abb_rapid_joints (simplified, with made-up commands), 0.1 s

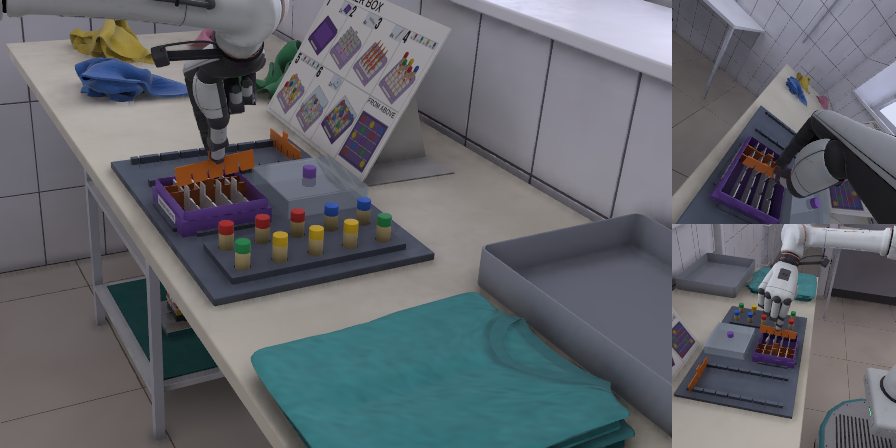R joints 10 10 86 11 103 -135, 577 66 981, 10 9 -99, 7 99 9, 0, tips 21 56 176, 24 73 178, 9 64 89, -14 60 80, -31 60 73. Torso joints 302. Base. Camera 138 -1096 1460, 44 79 -43, 88 -47 5
MoveAbsJ [10.2,9.7,86.3,10.6,103.3,-134.5], v10, fine, tool0;
g_MoveTo 0.0;
Set_thumb [21.4,55.8,175.9];
Set_index [23.8,73.4,178.2];
Set_middle [9.1,64.1,88.9];
Set_ring [-14.0,60.1,79.5];
Set_little [-31.2,59.8,72.6];
Set_torso [301.5];
Set_base [0.0,0.0,0.0];

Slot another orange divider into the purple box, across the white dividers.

MoveAbsJ [10.4,10.4,86.1,9.8,104.3,-135.2], v50, fine, tool0;
Set_thumb [22.6,67.6,171.9];
Set_index [25.4,61.5,174.1];
Set_middle [9.1,64.1,88.8];
Set_ring [-14.2,60.4,79.1];
Set_little [-30.7,59.8,72.6];
Set_base [0.1,0.2,0.0];
